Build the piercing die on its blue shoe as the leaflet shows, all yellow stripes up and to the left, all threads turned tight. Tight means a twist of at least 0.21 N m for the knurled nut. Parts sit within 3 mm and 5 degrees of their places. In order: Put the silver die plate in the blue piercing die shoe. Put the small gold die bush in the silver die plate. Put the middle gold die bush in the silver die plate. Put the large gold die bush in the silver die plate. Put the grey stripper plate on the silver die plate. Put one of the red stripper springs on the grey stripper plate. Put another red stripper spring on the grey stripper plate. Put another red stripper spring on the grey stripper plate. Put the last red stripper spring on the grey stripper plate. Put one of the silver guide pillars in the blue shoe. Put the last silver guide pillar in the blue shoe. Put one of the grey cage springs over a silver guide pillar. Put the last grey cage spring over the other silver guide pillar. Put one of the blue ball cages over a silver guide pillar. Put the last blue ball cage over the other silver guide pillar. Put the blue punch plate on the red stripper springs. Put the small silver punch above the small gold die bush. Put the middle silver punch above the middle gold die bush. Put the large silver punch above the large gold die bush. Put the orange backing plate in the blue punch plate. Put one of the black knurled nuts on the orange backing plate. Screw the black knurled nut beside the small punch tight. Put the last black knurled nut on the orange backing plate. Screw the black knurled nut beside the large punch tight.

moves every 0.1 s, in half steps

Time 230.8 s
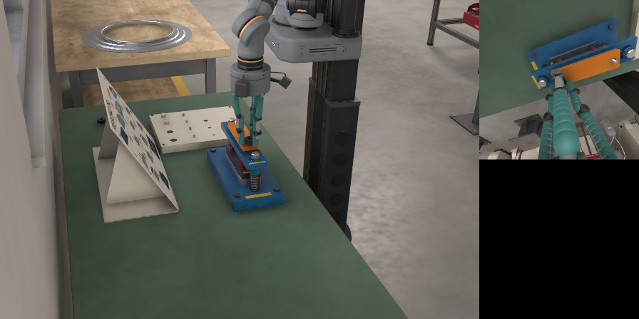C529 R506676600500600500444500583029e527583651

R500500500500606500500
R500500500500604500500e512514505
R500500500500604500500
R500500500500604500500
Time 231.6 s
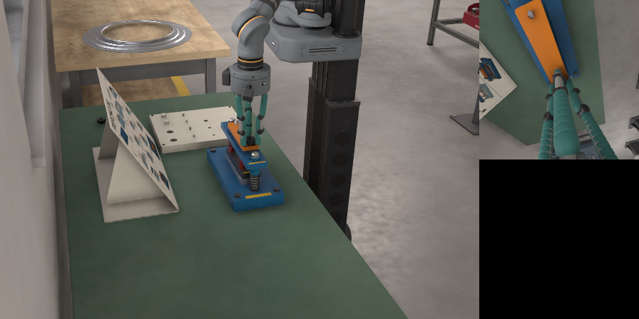C529 R506676600500600500584500554029e530588652

R500500500502606500500
R502500500502604500500
R500500500502604500500
R500500500500582500510
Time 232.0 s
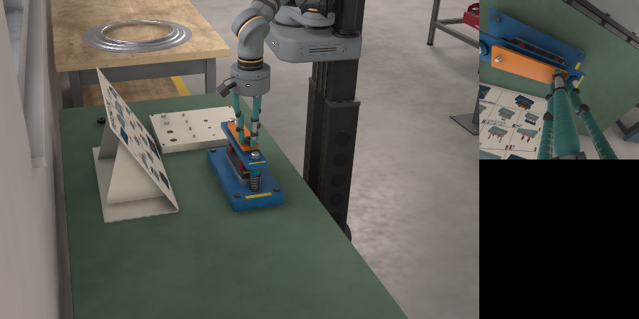C529 R506676600500600500598500479029e531591652

R500500500500538500508
R502500500502508500500
R500502500
R500502500500476500500
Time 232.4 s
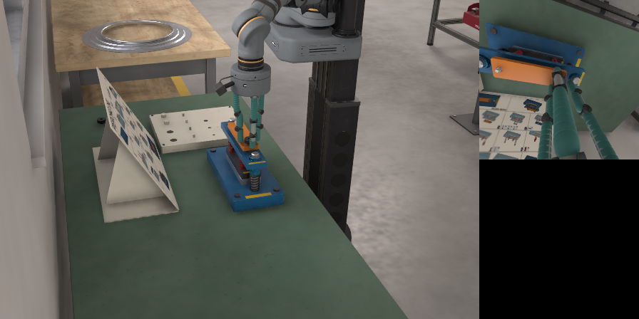C529 R506676600500600500596500472037e532592652

R500500502500434500500
R500498502500404500500e498492500
R500500500500396500500
R500500498498396500500
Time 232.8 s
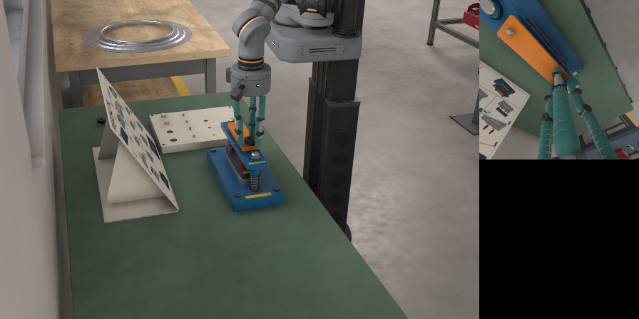C529 R506676600500600500591500541037e531590652

R500500498498396500500
R498500502500396500500
R500500500500394500500
R500500500500394498500
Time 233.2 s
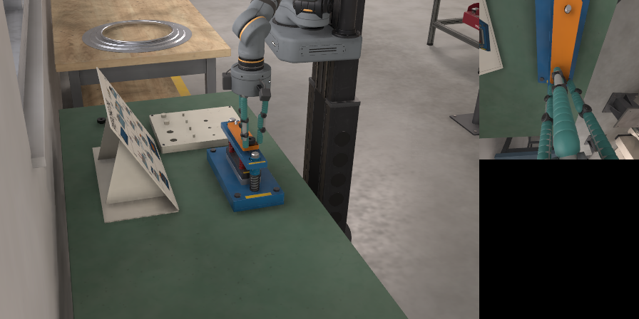C529 R506676600500600500534500594037e530586651

R502500500500396498500
R498498500498396500500e496490502
R500500502498396500500
R502500500500396500500
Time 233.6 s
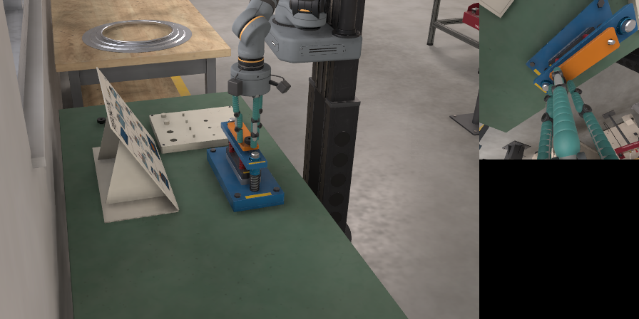C529 R506676600500600500456500590037e529584651

R500500500500396500500
R498500500500396500500
R500500500500396498500
R500500500500396498500
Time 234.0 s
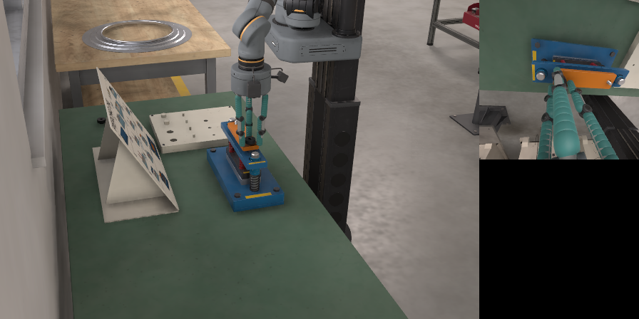C529 R506676600500600500405500532037e526581651

R498500500500396500500e494496500
R500500500500394500500
R502500500500394500500
R500500502500396500500
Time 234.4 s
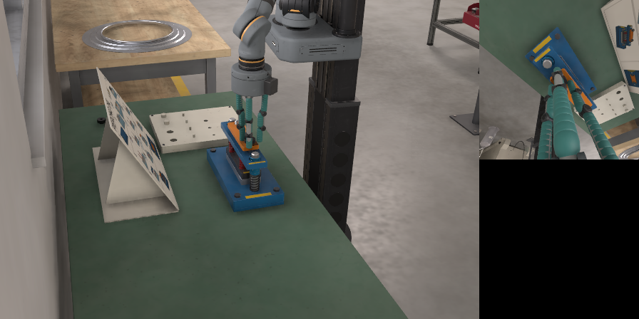C529 R506676600500600500411500454037e525580651

R498500500500396498500
R500500500500396498500
R500500500500396500500
R500500500498396500500e498498502
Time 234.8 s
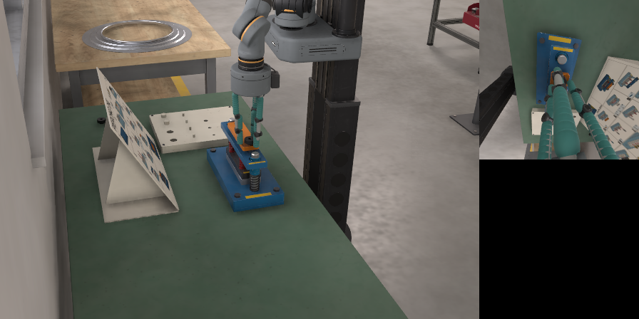C529 R506676600500600500471500404037e522579651

R500500500498396500500
R502500500500396500500
R500500500500396500500
R498500500500420500500
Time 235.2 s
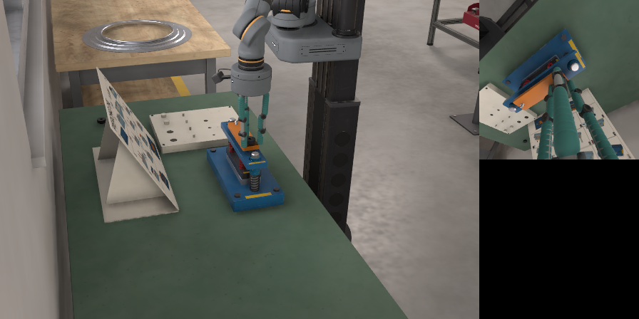C529 R506676600500600500539500408037e521579652

R500500500500462500500
R502500500500490500500
hold
hold
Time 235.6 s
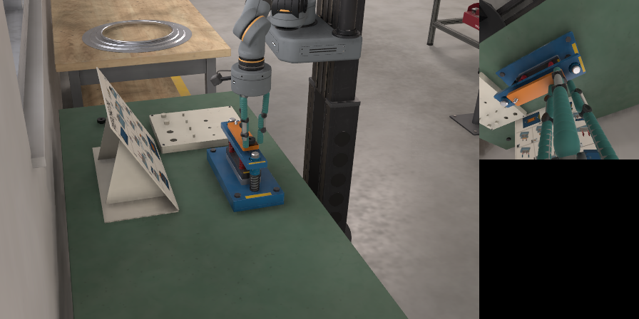C529 R506676600500600500554500416037e521579652

R498500500500500500487
hold
hold
hold
